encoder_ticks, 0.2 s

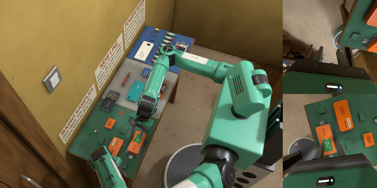R joints 81 13 -84 110 -106 75 12, 465 124 71, 11 37 -92, 99 -11 7, 38. L joints -42 131 24 113 123 -76 -144, 439 368 81, -38 4 -92, 0 -100 -4, 46. Torso joints 550. Base. Camera 232 625 1240, 22 -52 -82, -92 -39 0
2970,2199,1087,3303,843,2903,2186,38,1566,3536,2322,3337,3447,1185,408,46,550,0,0,2048

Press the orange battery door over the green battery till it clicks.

2995,2185,1080,3295,761,2954,2379,38,1566,3536,2322,3337,3448,1185,408,46,549,0,0,2048
